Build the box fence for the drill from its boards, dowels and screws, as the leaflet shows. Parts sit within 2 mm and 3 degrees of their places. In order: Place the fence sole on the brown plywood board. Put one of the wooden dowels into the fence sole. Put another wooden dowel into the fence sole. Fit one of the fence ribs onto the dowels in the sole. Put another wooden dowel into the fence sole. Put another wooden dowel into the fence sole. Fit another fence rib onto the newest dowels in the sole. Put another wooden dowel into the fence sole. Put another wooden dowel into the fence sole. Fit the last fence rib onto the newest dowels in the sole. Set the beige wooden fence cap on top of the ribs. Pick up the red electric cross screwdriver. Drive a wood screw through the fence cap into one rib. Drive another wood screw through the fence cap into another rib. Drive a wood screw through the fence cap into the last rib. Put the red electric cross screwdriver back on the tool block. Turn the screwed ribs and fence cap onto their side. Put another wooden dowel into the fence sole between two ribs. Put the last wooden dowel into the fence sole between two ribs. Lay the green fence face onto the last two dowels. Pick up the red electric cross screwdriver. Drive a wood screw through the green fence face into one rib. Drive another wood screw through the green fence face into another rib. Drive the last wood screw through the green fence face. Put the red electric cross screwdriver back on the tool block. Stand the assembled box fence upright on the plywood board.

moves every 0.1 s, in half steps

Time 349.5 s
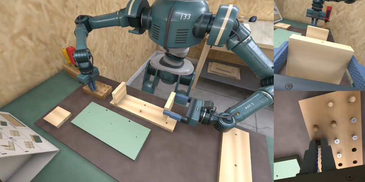C545 R431631390499600500548500587007e417565463 L529610346412501548548500588099e642592355

hold
hold
hold
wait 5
R499496501
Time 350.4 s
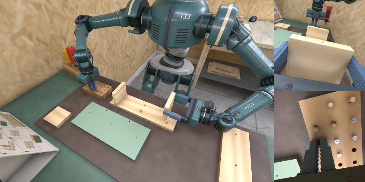C545 R431631390499600500548500587006e417565463 L529610346412501548548500588099e642592355

R499488501
R500474500
R500462500
R500450500
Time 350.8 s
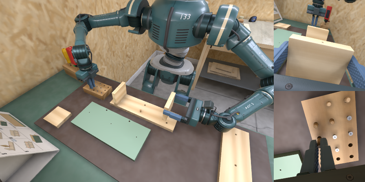C545 R431625391499600500548500587006e417564464 L529610346412501548548500588099e641592355

R504440499
R514428492500498500500
R530424488500494500500
R551436482500490500500
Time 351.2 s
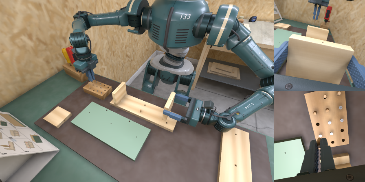C545 R435610389499600499546501589006e417560462 L529610346412501548548500588099e641592355

R570456475500486500500e498484452
R589476468501482499500
R603490463501478499500
R611498460500476500500
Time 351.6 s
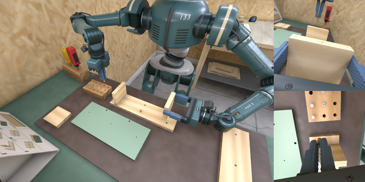C545 R455606382499600500533500594006e417558449 L529610346412501548548500588099e642592355

R611500460499478499500
R613500462500478497500
R613502462501476499500
R611502460500476500500
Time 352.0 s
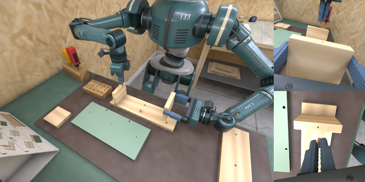C545 R479606374499600501516499599006e424560427 L529610346412501548548500588099e642592355

R610502462499478499500
R601512464499480499500
R589526468499482499500
R567548478499486499500
